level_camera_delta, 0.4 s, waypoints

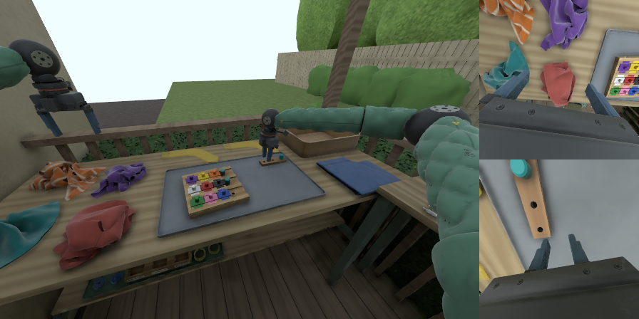R 143 436 723, -1 100 -1, 39 0 -92, 37. L -552 207 512, 0 100 0, 99 0 16, 110. Camera 1315, 0 53 85, 100 0 0

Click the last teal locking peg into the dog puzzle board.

R596505572500500500501 L500500500500500500500
